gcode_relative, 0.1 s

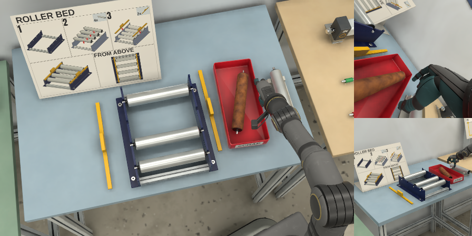R 542 -169 89, 25 -17 -95, 93 -22 28, 37, tips 12 5 104, 12 73 105, 5 36 62. Camera 167 343 1284, 33 -19 -93, -48 -88 1

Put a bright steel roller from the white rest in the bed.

G91 G1 X-1.2 Y-2.0 Z-0.2 A-0.1 B-0.1 C-3.0 S37.0
